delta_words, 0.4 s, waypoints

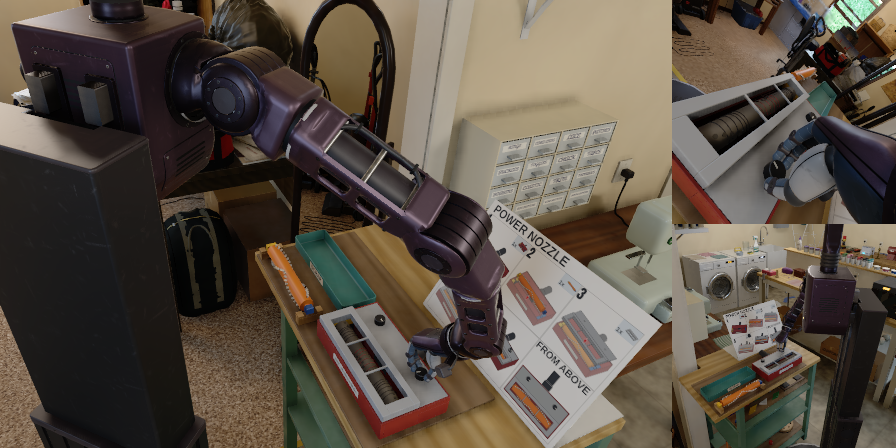R 197 777 670, 1 100 1, -59 0 80, 18, tips 15 23 104, 20 54 106, 5 53 106, -8 35 48, -18 34 43. Base. Camera 854, 2 56 83, 100 -4 0

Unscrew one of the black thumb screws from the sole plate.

R left 1 away 1 tipnear 1 ccw 51 close 16t499516495i498489497m500493497r499501499l500501500 B500500500
